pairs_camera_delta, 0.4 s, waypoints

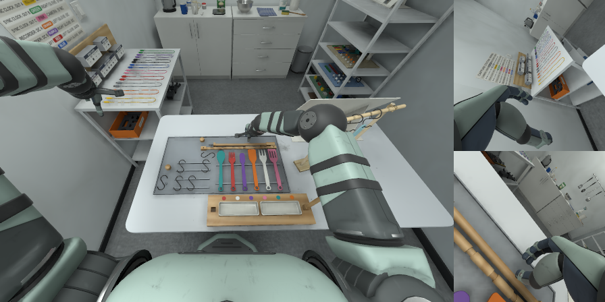R 113 -73 812, 1 58 81, -2 -81 58, 20, tips 12 23 104, 20 55 105, 5 56 105, -8 34 56. L -450 -161 533, -31 53 79, 46 81 -36, 65, tips 13 0 105, 20 -78 106, 6 -79 106, -8 -34 55. Base. Head 0 55. Camera 697, 0 -57 -82

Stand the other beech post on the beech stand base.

R: position x=-1 y=+3 z=+9 rotation rx=+0.4 ry=-0.4 rz=+0.3 grip=-1 thumb thumb_x=+0 thumb_y=+0 thumb_z=+0 index index_x=+0 index_y=+0 index_z=+0 middle middle_x=+0 middle_y=+0 middle_z=+0 ring ring_x=+0 ring_y=+0 ring_z=+0 | L: position x=+0 y=+0 z=-1 grip=-1 thumb thumb_x=+0 thumb_y=+0 thumb_z=+0 index index_x=+0 index_y=+0 index_z=+0 middle middle_x=+0 middle_y=+0 middle_z=+0 ring ring_x=+0 ring_y=+0 ring_z=+0 | base forward=+0 left=+0 turn_left=+0.0
